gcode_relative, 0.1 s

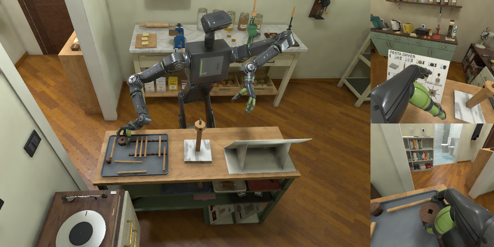R 316 -660 851, 37 -43 -82, -74 -67 1, 52, tips 15 12 124, 24 80 125, 6 80 125, -10 40 63, -21 39 56. L 465 53 1141, 21 -62 -76, -95 -31 -1, 96, tips 15 12 123, 21 -106 124, 4 -106 125, -13 -107 122, -28 -104 102. Base. Camera 1326 -527 1999, -67 19 -72, 26 97 2

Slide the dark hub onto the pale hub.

T1 G91 G1 X0.1 Y0.1 Z6.0 A0.0 B0.0 C0.0 S37.2
T1 M100 (ring) 0.1 -0.1 -1.5
T1 M100 (little) -0.3 0.2 -0.9
